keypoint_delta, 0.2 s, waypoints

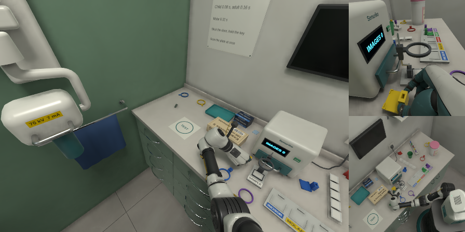R 360 622 422, 54 76 35, 54 0 -84, 9, tips 15 29 124, 16 63 126, 7 44 67, -10 40 59, -21 40 53. Base. Camera 669, 0 64 77, 100 0 0

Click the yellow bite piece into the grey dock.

R500497500505499492495499508t501512497i502489497m500500497r500501498l500501498 B500500500
